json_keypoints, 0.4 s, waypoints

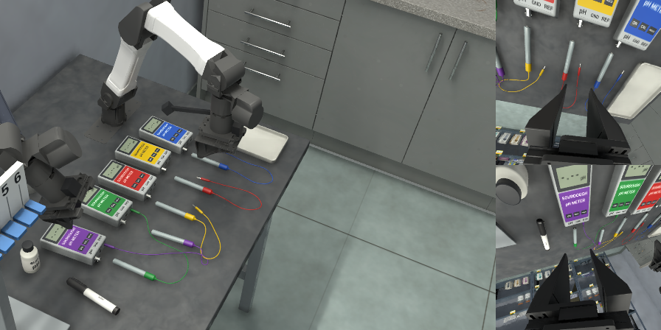R 236 -147 146, 47 27 -84, -19 96 20, 40. L 371 209 113, 4 1 -100, -7 100 0, 40. Camera 802 -850 1215, -20 68 -71, 91 39 12
{"right": {"points": [178.9, -178.9, 246.8, 241.5, -175.8, 140.1, 229.8, -118.1, 151.9]}, "left": {"points": [366.3, 208.3, 232.8, 369.1, 238.9, 113.0, 373.5, 179.5, 112.8]}}

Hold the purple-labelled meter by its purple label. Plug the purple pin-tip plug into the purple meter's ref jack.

{"right": {"points": [178.8, -178.9, 246.7, 241.4, -175.7, 140.0, 229.7, -118.1, 151.7]}, "left": {"points": [363.2, 211.2, 234.4, 365.8, 242.0, 114.6, 369.5, 182.5, 114.3]}}
